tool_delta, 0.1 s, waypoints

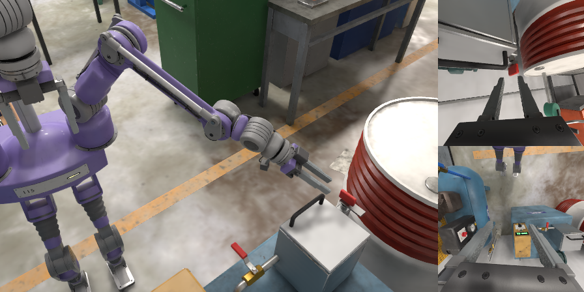R -319 453 513, 0 100 0, 87 0 49, 80. L 291 739 637, 81 54 -22, 29 -3 96, 30. Camera 1717, 0 68 73, 100 0 0

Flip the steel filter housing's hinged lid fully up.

R500501500 L531484444520491509471
